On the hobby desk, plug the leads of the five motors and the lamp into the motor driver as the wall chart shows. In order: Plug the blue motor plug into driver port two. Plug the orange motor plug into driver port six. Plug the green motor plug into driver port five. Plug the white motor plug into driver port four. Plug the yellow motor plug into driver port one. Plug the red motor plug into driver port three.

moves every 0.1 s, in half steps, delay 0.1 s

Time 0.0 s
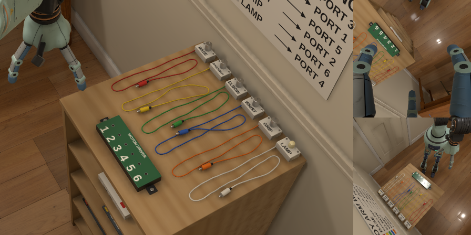C553 R459730447500600500415500553142t500418647i571541647m429541647e442643365

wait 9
R506504499t500501500i499500500m501500500
R530528490496492505500t500512500i490494500m510494500
R559554482492486507500
R573568481491484508500t500510499i491495499m509495499
R577572479491482508500t500506499i491495499m509495499
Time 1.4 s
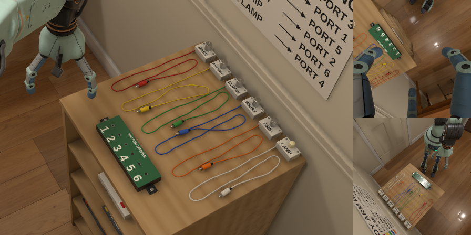C553 R470739444495600495411498545123t500431647i560535647m440535647e446645371

R578572477491482508500t500505500i490494500m510494500
R576570478491482508500t500505500i490494500m510494500
R576572478491482508500t500506500i489494500m511494500
R577572479491482508500t500508500i490494500m510494500
R574570479491484508500t500509500i490494499m510494499
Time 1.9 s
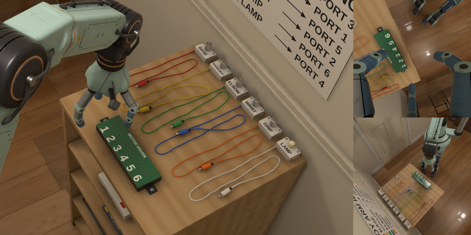C553 R489757438488598486405493531096t500439646i546527647m454527647e457652380

R576572478491484508500t500509500i490494495m510494495
R577570479491482508500t500509500i490494491m510494491
R577572479491482508500t500508500i488493488m512493488
R576572478492482507500t500512495i490494491m510494491
R573570478492482507500t500512491i491495495m509495495
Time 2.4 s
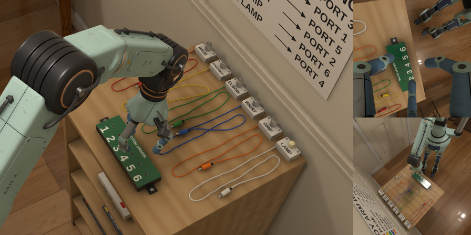C553 R510777432482595475402486516059t500453646i528516636m472516636e473668391

R565560482492484507500t500512489i492495498m508495498
R552550485494488505500t500512491i495497499m505497499
R529528492t500509495i495498500m505498500
Rt500507498i497498500m503498500
Rt500505499
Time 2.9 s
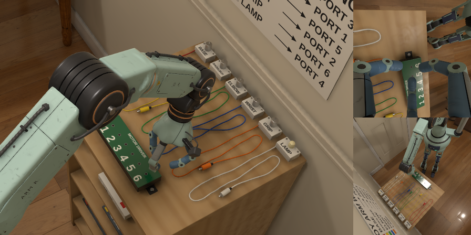C553 R523789428480593468402481506030t500473633i518511633m482511633e485684396

Rt500504500i499499500m501499500
R500500500t500503500
Rt500505499i496498498m504498498 B501501498
Rt500501499i498499499m502499499 B505505491
Rt500504498i494497497m506497497 B512511481
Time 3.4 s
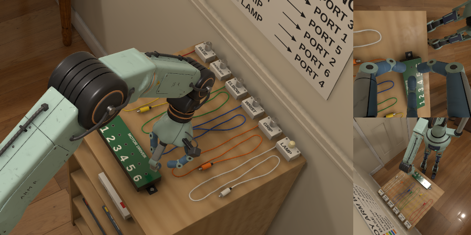C553 R524789427480593469402481507021t500479632i515509631m485509631e485683396

Rt500501500i502501501m498501501 B520517470
Rt500501501 B526523459
B531527451
B535530445
B537531442
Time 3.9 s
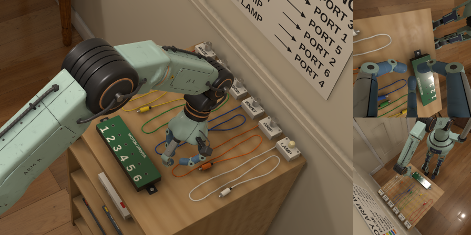C553 R534789431475593472404481523023t500481632i517509632m483510632e491683407

B538532441
B537531443
B534529446
B530526452
B525522459
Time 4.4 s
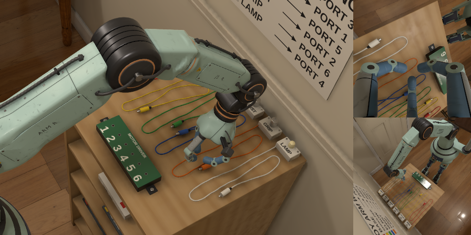C553 R548789434470593478411481543023t500481632i517510632m483510632e501683419

B519516469
B513511480
B505505492
hold
hold
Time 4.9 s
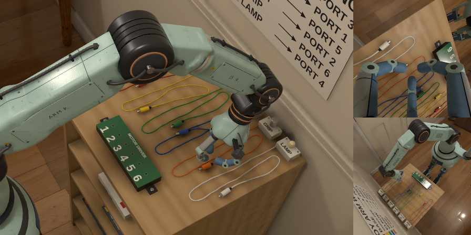C553 R553789434468593480414481548023t500481632i517510632m483510632e505683422

hold
hold
hold
hold
R496472520500502502500
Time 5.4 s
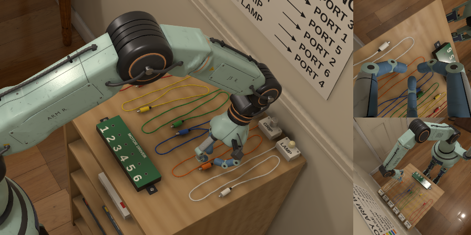C553 R553789434469593480414481548023t500481632i517510632m483510632e504683422

R492448545497504503500
R487454571497504505500
R484480585497504505500
R485504591499504506500
R483522588499504504500
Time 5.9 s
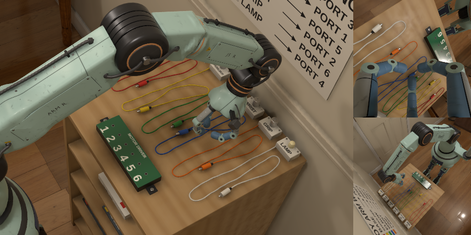C553 R549781453464591479417479552023t500481632i517510632m483510632e502686430

R484542583499504504500
R487558573499504504500
R490572555499504504500
R494576538500504502500
R495570522500502502500
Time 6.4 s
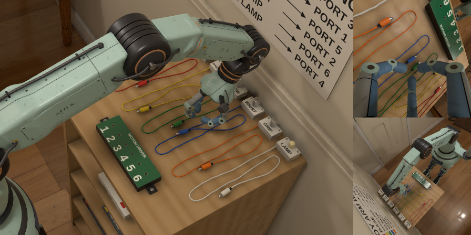C553 R546795469461589478419478554023t500481632i517510632m483510632e504701440

R498554510500502502500
R499530504
hold
hold
R491514492496504511500
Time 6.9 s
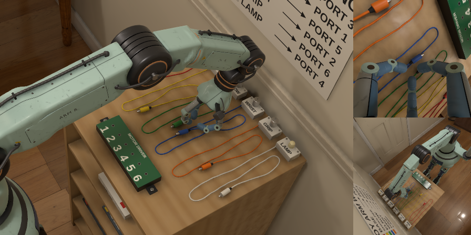C553 R545805472459589478420477556023t500481632i517510632m483510632e506711442

R484528488489508522500
R488530489490506520500
R493524492493504515500
R495516497
R497512497
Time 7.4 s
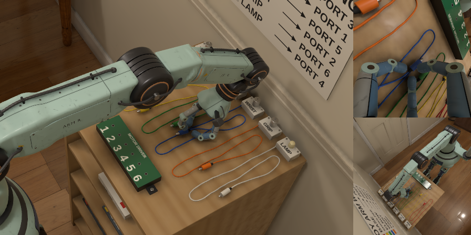C553 R543811469446580474427470561023t500481632i517510632m483510632e508727442

R498508500
R498508500t500499501
Rt500505500i496498500m503498500
hold
Ri496498500m503497500
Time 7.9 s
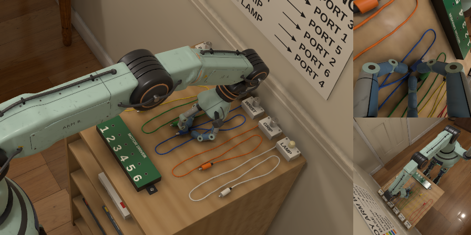C553 R543811470446580475427470561017t500485632i515508632m485510632e508728442

Rt500503500i496498500m503497500
Rt500503501i496498501m503497501
Rt500503501i500501500m503497501
Rt500504501m503496501
Rt500499500m504496500
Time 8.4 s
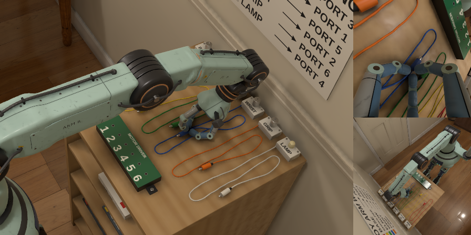C553 R543811470446580475427470561009t500490633i512508633m489508633e508729442

Ri501500500m504496499
Rm504496499
Rm504496500
Rt500499501m499499500
Rt500502499i497498498m502497497
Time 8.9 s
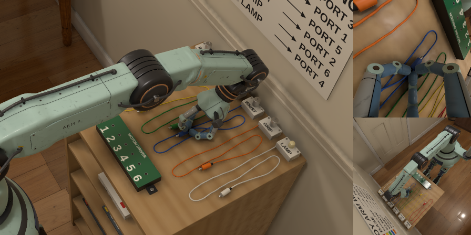C553 R542811470446580475427470561007t500489632i513508633m494505633e508729442

Rt500504498i494496496m504496495
Rt500505497i492496495m506494494
hold
R498500498i495497498
R498494498t500504498
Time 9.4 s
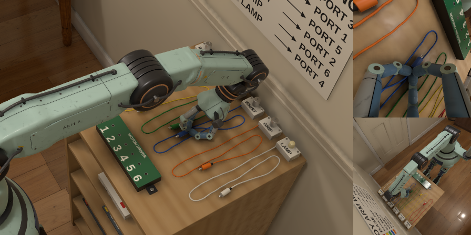C553 R542811470446580475427470561002t500490631i508505629m495505632e508729442

R498488498
R498480498t500503499i499500500m504496497
R498474498t500502500i500500501m503496498
R496472499i500501501
R496476499
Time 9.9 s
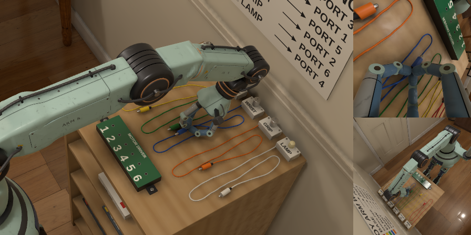C553 R542806469446580474427470561002t500490632i508504631m494505633e508722442

R498488500i499500500
hold
hold
R498482500501506488500
R492466498503512476500
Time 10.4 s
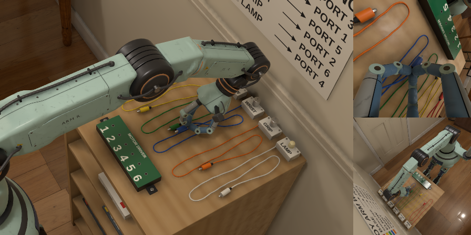C553 R542803469448582475427472562002t500490632i508504631m494505633e507716442

R484458497502514470500t500503499m504496497
R478460495502516470500t500503498i498499499m505496496
R475462495502516470500t500504498m506495496
R469466493503516468500t500505497i497498498m506495495
R463470492501516467500i496498497m507494494
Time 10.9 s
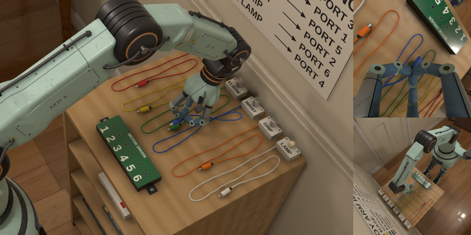C553 R536793468471594484431491572001t500491633i508504631m495505633e496684437

R459472491501516467500t500506496i495498496m508494493
R459476493502516470500t500505497i496499498m507494494
R457480491502516470500
R455484490500516469500t500504498i498499499m505495496
R455486490500516469500t500503499i499500500m504496497
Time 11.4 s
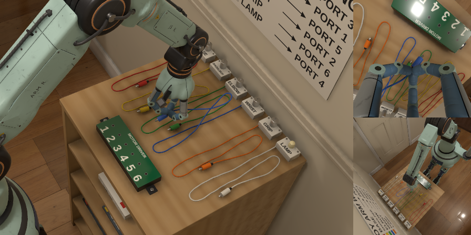C553 R525788465498599488444509582001t500491633i508504631m495505633e480664433

R455488492503516468500t500503498i498500499m505495496
R455490492503516468500
R455494492502516470500t500504497i497499498
R455496492502516470500t500503498i498499499
R459498493500518469500t500504498
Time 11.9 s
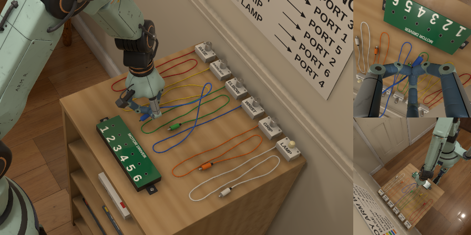C553 R515785463524596489459521589001t500491633i508504631m495505634e469655430

R462502494500518469500t500503498
R464504494503518468500
R466506495503516468500i498500499m505495496
R469508493503516468500
R472510496503518468500
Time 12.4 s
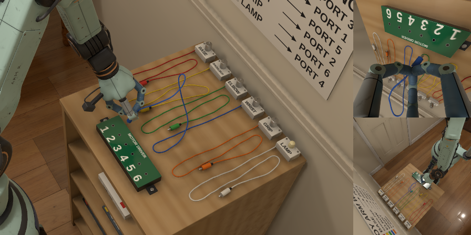C553 R505786461552584484483528594001t500491633i508504631m495505634e460654436

R476510497503518468500
R478512497502516470500
R480514498502516470500
R484514499502516470500
R486522499501512476500
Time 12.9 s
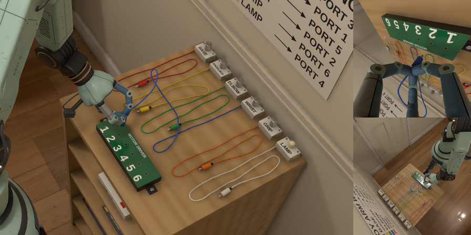C553 R499789460571566476506527596001t500491633i508504631m495505634e455663451

R486528497501506486500
R492528498499504494500
R497522497500502498500
R498514500t500504498i498499499
R500504500t500504497i497499498m506494495
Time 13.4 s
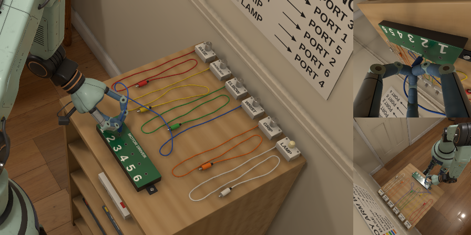C553 R498795459575561474512526596001t500491633i508504631m495505634e455671459

Rt500505497
Rt500503498i498500499m505495496
hold
hold
R500504498499500496500
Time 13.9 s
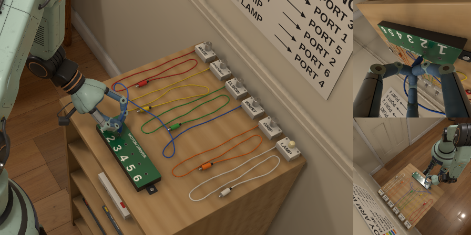C553 R498795459574562474511526596001t500491633i508504631m495505634e455671459

R498506498497500493500
R498508500
R500508500
R502508500
R500508500
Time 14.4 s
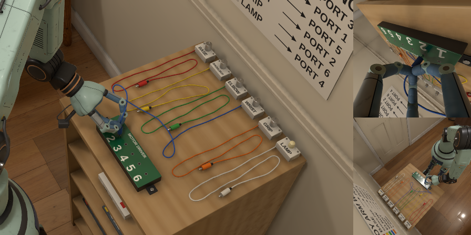C553 R498796459576559473512527595001t500491633i508504631m495505634e454674461

R500510500
R500512500t500504498i498499499
R500514500t500504497i497499498m506495495
R500516500t500505497m507494495
R502518500t500506496i496498498m509494494
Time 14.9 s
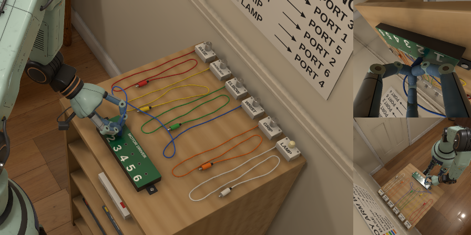C553 R498799459576559473512527595001t500490633i507503630m493504634e455676463

R502516500i496498497m510495493
R502512500t500508495
R500508500
R502500500
R502494500m511494493
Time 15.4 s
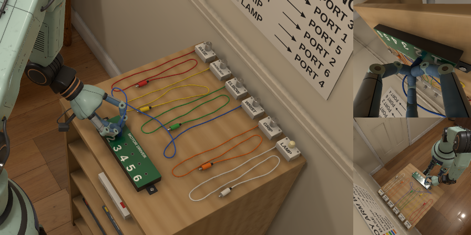C553 R498800459576559474512527595000t500490633i506503630m493504634e455677463

R502494498
Rt500505496i497499498m508494494
R500498500t500503498i499500500m505496496
Rt500504497i498500499m506495495
Rt500503497i498500499
Rt500499498i502502500m500498497
R500498500t500492500i507505501m493503498
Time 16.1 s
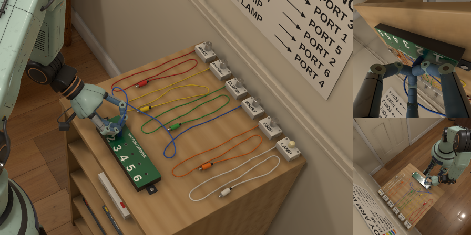C553 R498799459576559474512527595000t500491633i508504631m494505634e455676463

R498494500t500489501i509506502m488505499
R496484501t500491500m488506500
R493468503t500496500m493503501
R496456501499498504500
R504456499499490516500
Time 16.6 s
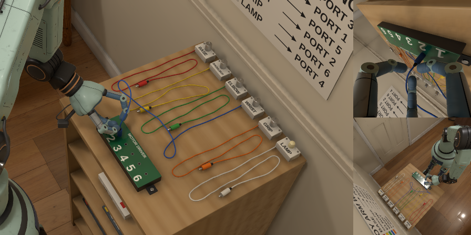C553 R497795459576559474512527596023t500480633i516510633m483510632e454672461

R515462497498482528500
R524466493497480532500
R535468491495480532500
R543474489495482532500
R552478488495482532500
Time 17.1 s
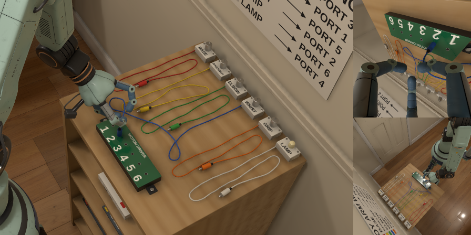C553 R501785458564575482491530595024t500480633i517510633m482510633e457656441

R558482488495480532500
R562484487497480532500
R567488484497480532500
R571492484495480532500
R575498483495480532500
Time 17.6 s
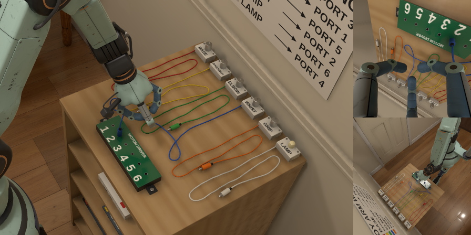C553 R519781454538592489463526589024t500480633i517510633m482510633e466651424

R575504483495478532500
R575508483495478532500
R575512485495480532500
R572516487497480532500
R568522486497478532500
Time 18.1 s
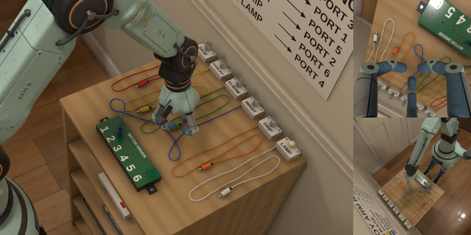C553 R537782451513599490443516581024t500480633i517510633m482510633e479658424

R565528485497478532500
R560534486498480530500
R555540489496480530500
R547544492496480530500
R541548492496480530500
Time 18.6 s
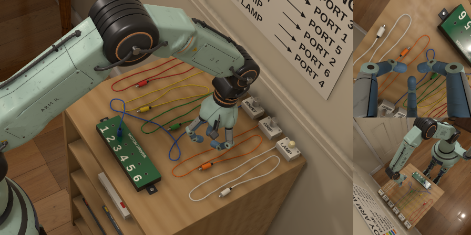C553 R554792447482597486425496566024t500480633i517510633m482510633e503684427

R534552495498482530500
R521556496498482528500
R511550498497484524500
R504528499497492514500
hold
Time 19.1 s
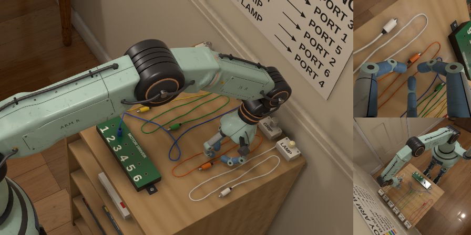C553 R560805446460589478419477554024t500480633i517510633m482510633e513712429

hold
hold
R493516494494500511500
R486530491488500520500
R488532491488500518500
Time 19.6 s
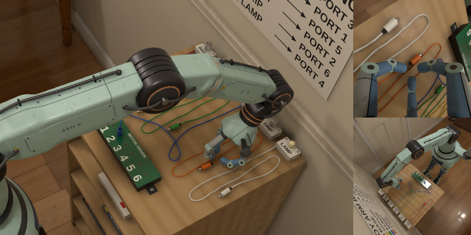C553 R559807445455586475421474555024t500480633i517510633m482510633e515721429

R493522494494500511500
R497516497
R498512500
R498510500
hold
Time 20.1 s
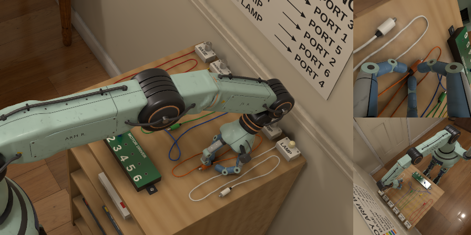C553 R558811444449581472422471556023t500481633i517510633m483510632e515729430

Rt500505500i495497500m504498501
hold
Rt500505500i495497499m503497500
Rt500505500i495497499m504496500
Ri495497500m504497500
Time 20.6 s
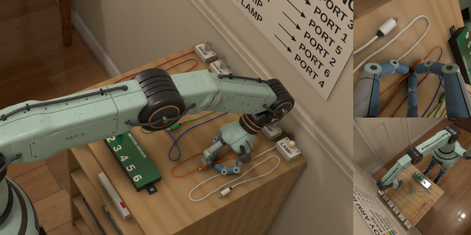C553 R558811444450582471422472556014t500485633i512507633m487508632e515729430

Rt500505500i499500500m504497500
Rt500505500i501500500m504497500
Rt500505500i501501500m500499500
Rt500505500
Rt500502498i497499499m503498498
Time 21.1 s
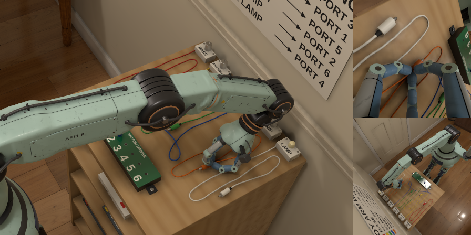C553 R558811444449581472422471556006t500491634i512507632m491506633e515729430

Rt500503496i494497497m506496496
Rt500504496i494496497m507496496
R498502500i493496497m507496496
R498496500t500506496i493496497m508495495
R498488498
R498482498i497499499
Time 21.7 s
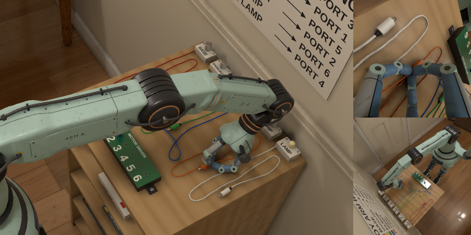C553 R557811444449581472423471556001t500491633i506504630m492505633e515727430

R498476498t500505497i499499500m506496496
R496472499
R496474499
R498488500i498499499
hold
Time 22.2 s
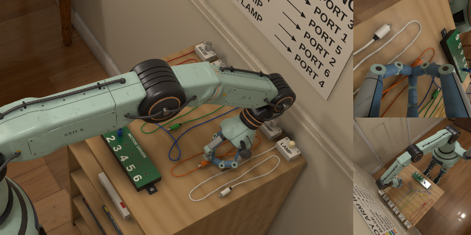C553 R557804443449581472422471556001t500492633i507504630m492506633e515720429

hold
R498482500501506488500
R493464496501512476500
R483454494503516468500m506495495
R477460493503516466500t500505496i497498498m507494494
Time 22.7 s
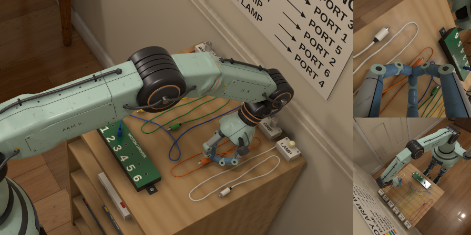C553 R556801443455586474423477559001t500492633i506504630m493506633e513708429

R471462492501516465500t500506496i496498498m508494494
R465466491501516467500
R461468490503516466500
R459472489503516468500i496498497
R455476488501516467500
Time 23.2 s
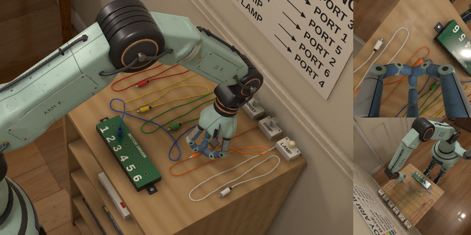C553 R548791440485597482431502572001t500492633i506504630m493506633e495672424

R456482486501516467500
R456484486503516468500i497498498
R454488486503516468500t500505497i498499499m506495495
R454490486501516467500
R455494488501516467500m506494495
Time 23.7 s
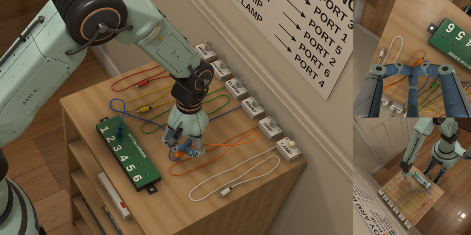C553 R536786436513598484446521582001t500492633i506504631m493506633e479656420

R457496489501518467500
R459500489503518466500
R461502492503516466500
R463504492501516467500
R467506493501518465500
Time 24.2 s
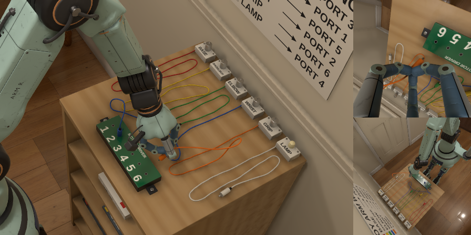C553 R525786433541590482468533589001t500492633i506504631m493506633e470652422

R473508494503518466500
R477510495503518466500
R478512495503518466500
R480514498503516466500
R482516498503516468500i497498498m507494494
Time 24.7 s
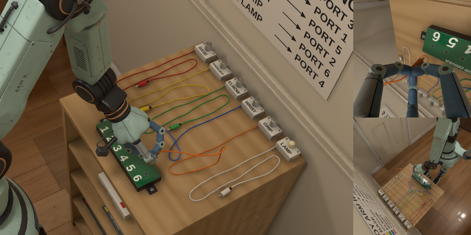C553 R519788431562575476492537593001t500492633i506504631m493506633e470656431

R484522497502512474500i498498498m506495495
R487528495502508482500
R491528496500506492500
R496524499
R500514500500500500500
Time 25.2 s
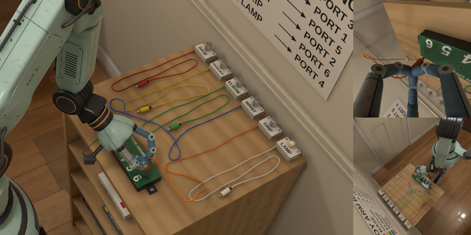C553 R516794431573562470508536593001t500492633i506504631m493506633e473669446

hold
hold
hold
hold
hold
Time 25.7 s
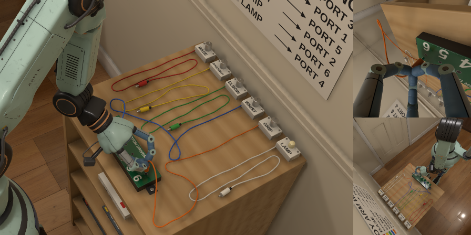C553 R516795431573562470508535593001t500492633i506504631m493506633e474670447

hold
hold
hold
R498504500498500498500
R498508500497498495500
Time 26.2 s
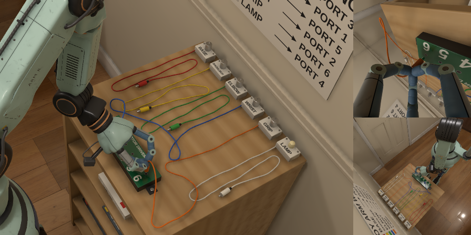C553 R516795430573561470508536593001t500492633i506504631m493506633e474670447

R500508500497498495500
R500508500
R500508500
R500508500
R500510500
